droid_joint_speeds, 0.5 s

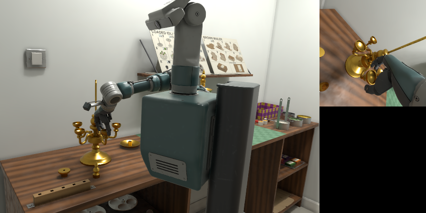R joints 107 52 -109 120 56 -91 85, 523 -215 179, -4 -24 -97, 94 -35 5, 58, tips 15 10 124, 24 83 126, 6 83 125, -10 40 65, -21 39 58. Torso joints 678. Base. Camera -235 632 534, 48 -85 -21, -86 -50 5

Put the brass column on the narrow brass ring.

[0.10, -0.01, 0.01, 0.02, 0.09, -0.04, -0.02, 0.39, 0.000, 0.000, 0.000, 0.000, 0.000, 0.000, 0.000, 0.000, 0.000, 0.000, 0.000, 0.002, -0.001, 0.000, 0.002, 0.000, 0.000, 0.000, 0.000]
